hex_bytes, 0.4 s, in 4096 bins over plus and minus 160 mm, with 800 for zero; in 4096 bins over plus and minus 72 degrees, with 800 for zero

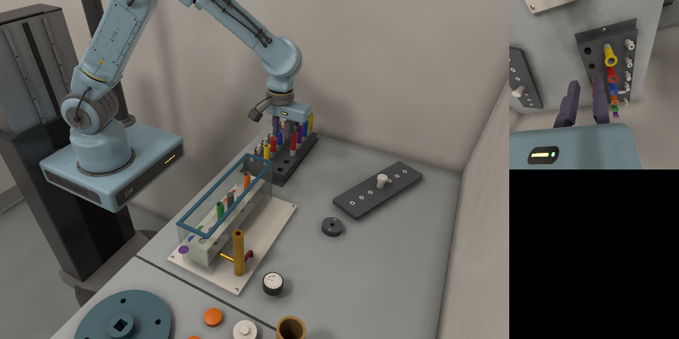R 63 492 791, 0 100 0, -87 0 48, 22. Camera 1464, 0 62 79, 100 0 0

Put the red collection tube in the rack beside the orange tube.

48E7DA876800800800B36
